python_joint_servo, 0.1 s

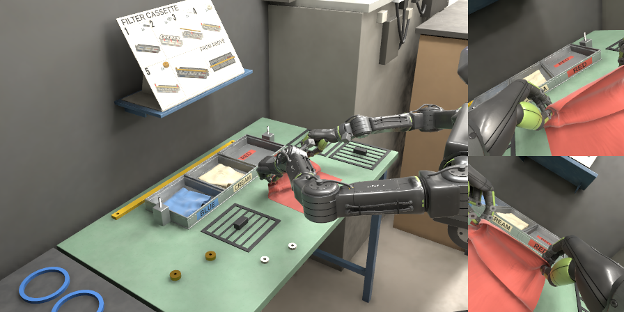R joints 51 50 -60 109 19 -51 66, 586 -178 70, 42 19 -89, 90 4 43, 0, tips 15 45 121, 23 55 124, 6 54 123, -10 43 56, -22 42 51. L joints 82 27 -93 83 51 -40 63, 628 19 62, 12 -30 -95, -95 23 -20, 0, tips 16 -44 122, 24 -57 125, 5 -56 124, -10 -43 56, -22 -42 51. Torso joints 366. Base. Camera -1 1255 915, 47 -74 -48, -86 -51 -5
right.servo_j([0.888, 0.873, -1.048, 1.911, 0.323, -0.889, 1.155])
right.gripper.move(0.000)
right.move_thumb(0.015, 0.045, 0.121)
right.move_index(0.023, 0.055, 0.124)
right.move_middle(0.006, 0.054, 0.123)
right.move_ring(-0.010, 0.043, 0.056)
right.move_little(-0.022, 0.042, 0.051)
left.servo_j([1.434, 0.475, -1.620, 1.447, 0.893, -0.705, 1.105])
left.gripper.move(0.000)
left.move_thumb(0.016, -0.044, 0.122)
left.move_index(0.024, -0.057, 0.125)
left.move_middle(0.005, -0.056, 0.124)
left.move_ring(-0.010, -0.043, 0.056)
left.move_little(-0.022, -0.042, 0.051)
torso.move(0.366)
base.move(0.000, 0.000, 0.000)

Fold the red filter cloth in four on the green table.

right.servo_j([0.813, 0.890, -1.043, 1.978, 0.202, -0.904, 1.228])
right.move_thumb(0.018, 0.063, 0.113)
right.move_index(0.021, 0.045, 0.120)
right.move_middle(0.005, 0.045, 0.119)
right.move_ring(-0.011, 0.043, 0.056)
right.move_little(-0.021, 0.041, 0.051)
left.servo_j([1.411, 0.506, -1.633, 1.531, 0.777, -0.726, 1.210])
left.move_thumb(0.018, -0.064, 0.112)
left.move_index(0.022, -0.046, 0.120)
left.move_middle(0.005, -0.045, 0.119)
left.move_ring(-0.011, -0.042, 0.056)
left.move_little(-0.021, -0.042, 0.051)
